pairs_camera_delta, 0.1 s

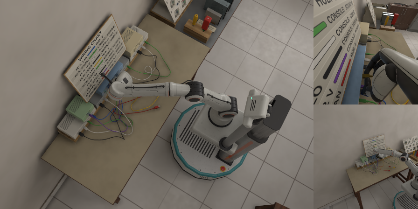R -258 -140 2004, -48 12 87, 66 -61 44, 0, tips 15 50 153, 27 76 156, 9 64 89, -14 61 80, -31 59 73. Base. Camera 1973, 6 -33 -94

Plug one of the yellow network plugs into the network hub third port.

position x=-2 y=-3 z=+10 rotation rx=+1.1 ry=+1.4 rz=-0.2 thumb thumb_x=+0 thumb_y=-1 thumb_z=+0 index index_x=+0 index_y=+0 index_z=+0 middle middle_x=+0 middle_y=+0 middle_z=+0 ring ring_x=+0 ring_y=+0 ring_z=+0 little little_x=+0 little_y=+0 little_z=+0 | base forward=+0 left=+0 turn_left=+0.0
